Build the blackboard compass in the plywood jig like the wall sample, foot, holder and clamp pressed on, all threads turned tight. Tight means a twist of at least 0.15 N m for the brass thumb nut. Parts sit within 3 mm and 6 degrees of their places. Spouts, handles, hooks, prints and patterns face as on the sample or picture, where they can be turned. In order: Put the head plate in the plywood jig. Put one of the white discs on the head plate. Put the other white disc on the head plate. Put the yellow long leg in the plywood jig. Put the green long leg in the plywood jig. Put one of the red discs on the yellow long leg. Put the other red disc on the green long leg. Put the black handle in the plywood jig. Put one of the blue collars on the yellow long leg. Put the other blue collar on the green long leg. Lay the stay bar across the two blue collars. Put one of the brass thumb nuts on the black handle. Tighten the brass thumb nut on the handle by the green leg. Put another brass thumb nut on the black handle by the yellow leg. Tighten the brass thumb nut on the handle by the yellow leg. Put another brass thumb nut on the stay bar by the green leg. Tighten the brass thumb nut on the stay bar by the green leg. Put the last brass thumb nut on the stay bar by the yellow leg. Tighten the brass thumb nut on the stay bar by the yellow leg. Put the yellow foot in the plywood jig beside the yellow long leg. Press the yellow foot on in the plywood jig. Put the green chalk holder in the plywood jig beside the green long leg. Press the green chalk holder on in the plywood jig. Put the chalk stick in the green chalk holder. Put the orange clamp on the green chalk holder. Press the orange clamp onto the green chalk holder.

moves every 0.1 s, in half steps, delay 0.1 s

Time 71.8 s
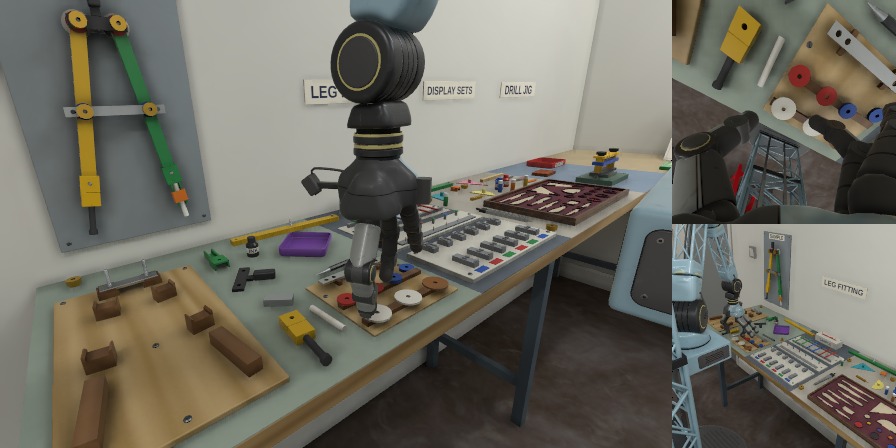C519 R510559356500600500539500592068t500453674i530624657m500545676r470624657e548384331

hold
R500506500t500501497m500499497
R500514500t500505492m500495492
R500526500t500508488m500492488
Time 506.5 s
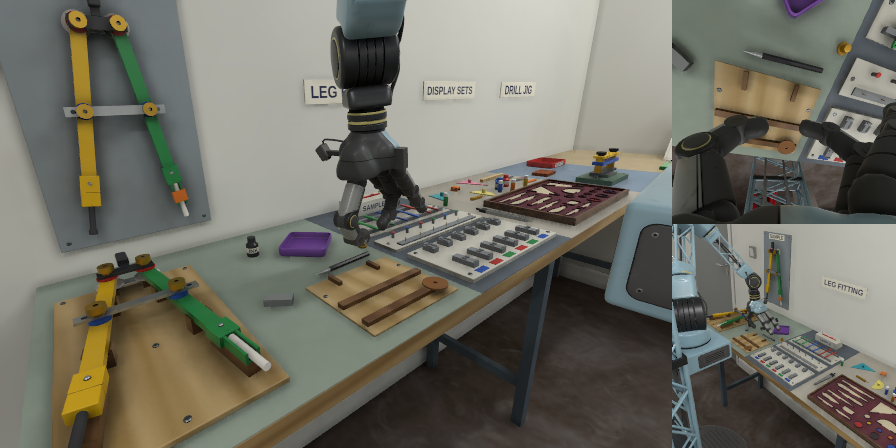C519 R514553393506600508563490577037t500469658i530624657m500529660r470623659e525401309

R567500612500496500500e494502600
R565500614501496499500
R564498612501496499500
R567498612
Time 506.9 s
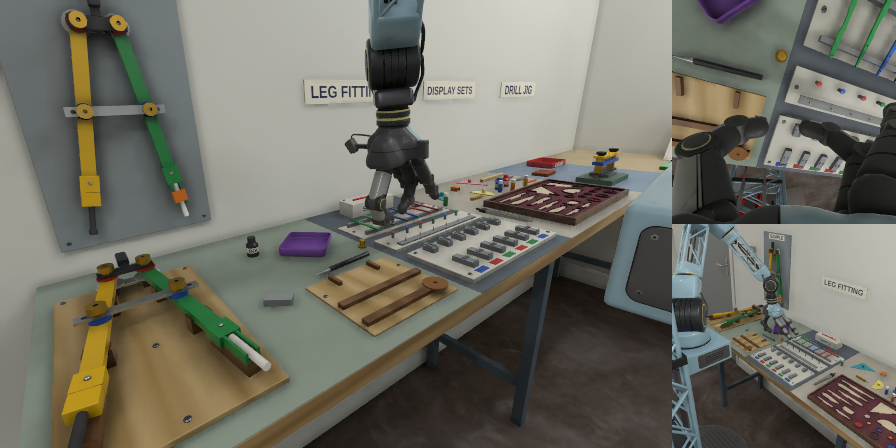C519 R528553416506600508561490579037t500469658i530624657m500529660r470623659e523401330

R568500616501496501500e506514603
R569500621501496501500
R569500621501496499500
R571500622501496499500
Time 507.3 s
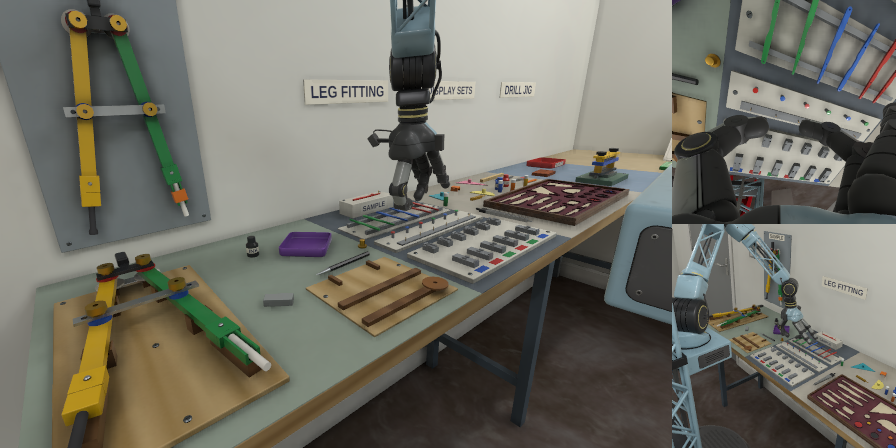C519 R542553440505600508559490580037t500469658i530624657m500529660r470623659e524404352

R572500624503496500500e521528604
R572498624501496501500e525532603
R571498622501496501500e528534600
R572500624503496500500e534538600
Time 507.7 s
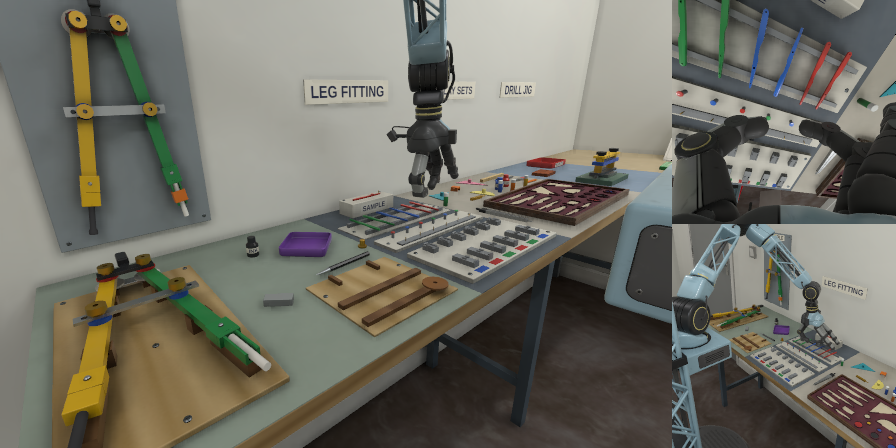C519 R556553465506600508556490582037t500469658i530624657m500529660r470623659e528410374

R572500624503496500500e537540597
R572500624501496501500e541544596
R571500622501496501500
R572500624503496500500
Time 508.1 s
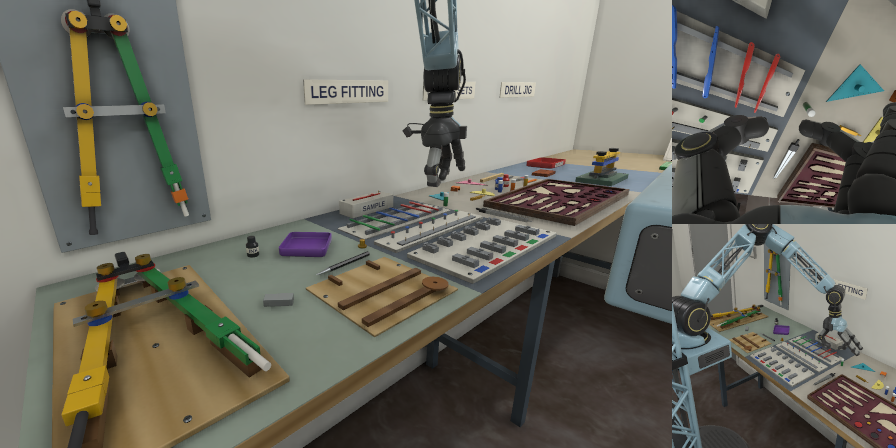C519 R573553493505600508553490584037t500469658i530624657m500529660r470623659e538422400

R571498622503496500500
R571498622503494500500e558560587
R570500624
R564506615503496500500
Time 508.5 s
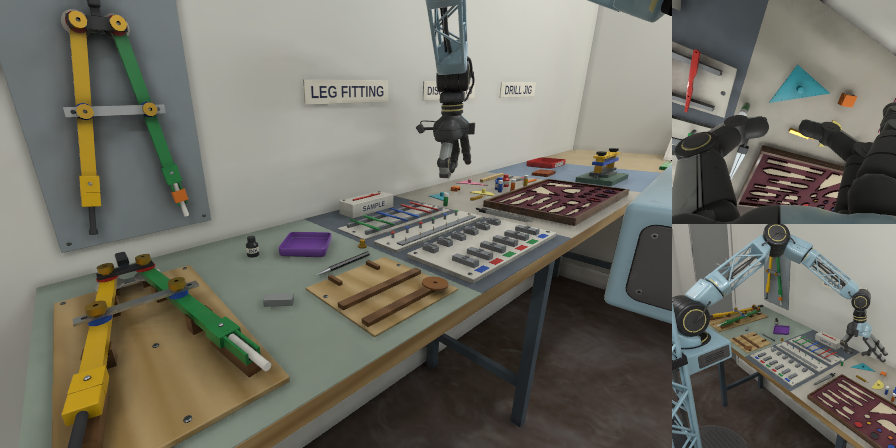C519 R586553515505600508551490586037t500469658i530624657m500529660r470623659e547431414

R558510601
R545522577503498500500
R532532556503498500500
R516536532
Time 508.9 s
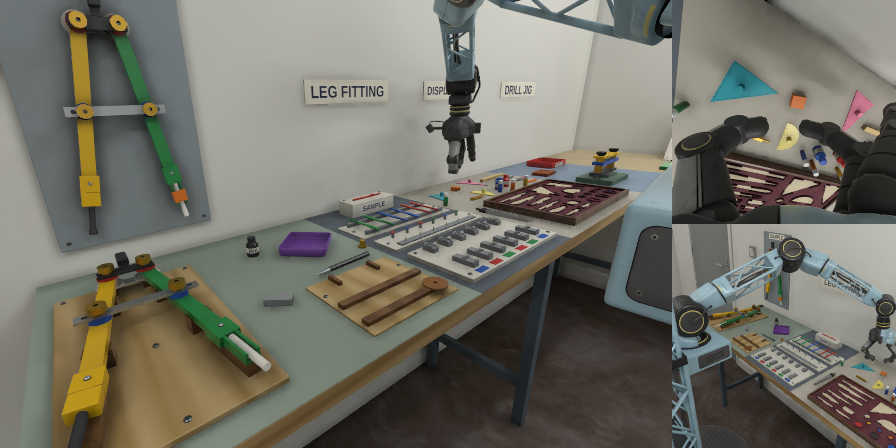C519 R599555536506600508549490587037t500469658i530624657m500529660r470623659e560444429

R504528515e504526513
R497516503
hold
hold
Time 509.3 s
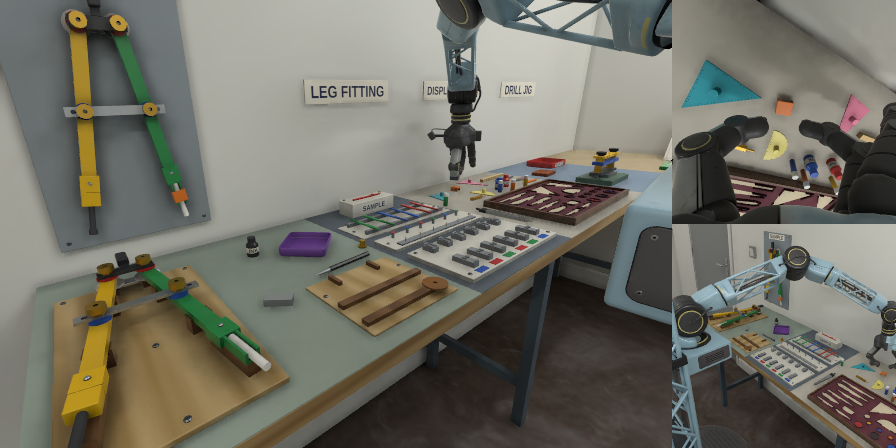C519 R601561541505599509548490587037t500469658i530624657m500529660r470623659e563450432

hold
hold
R500506500
R499514501
R499526504499500501500
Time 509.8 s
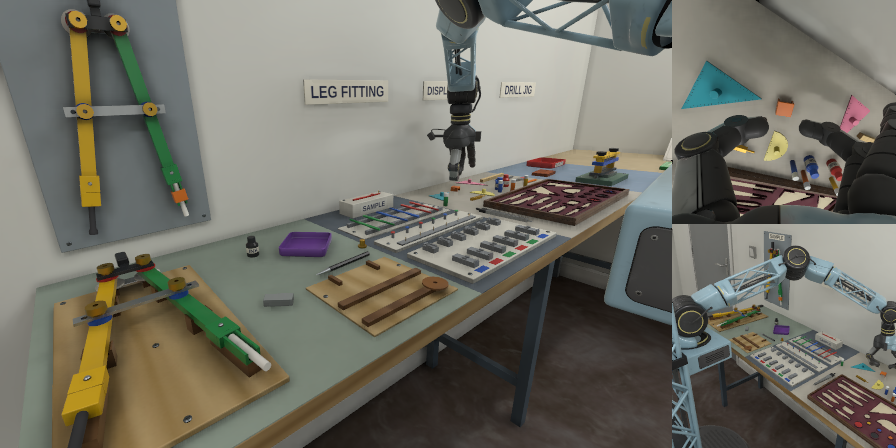C519 R601562541505599509548489587037t500469658i530624657m500529660r470623659e563451433

R499534504
R501540504
R500536503
R500528503
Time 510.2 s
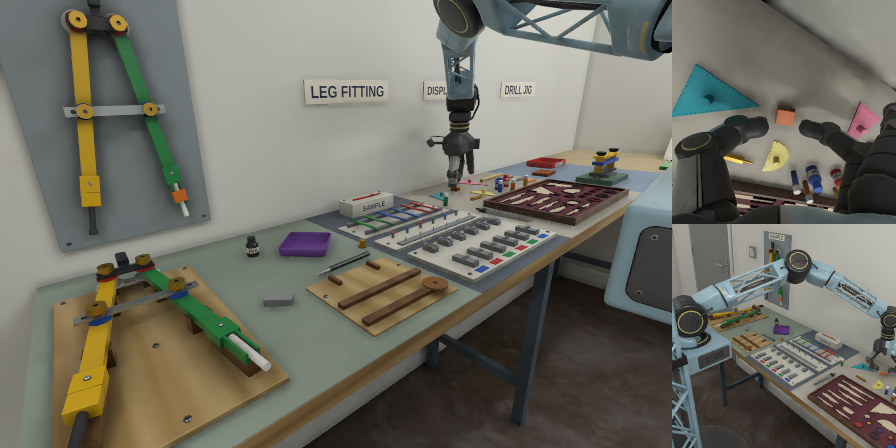C519 R601568542505600509548490587037t500469658i530624657m500529660r470623659e564454434

R501520501
hold
hold
hold
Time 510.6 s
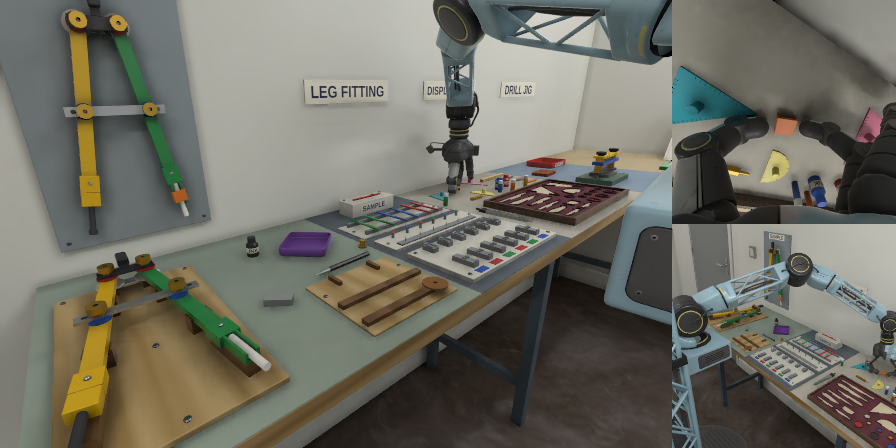C519 R601573542505600509548490587037t500469658i530624657m500529660r470623659e565457435

Rt500502500m500498500r500502498
Rt500505500m500495500
hold
Rt500504500m500495500
Rt500503500m500495500
Rm500495500
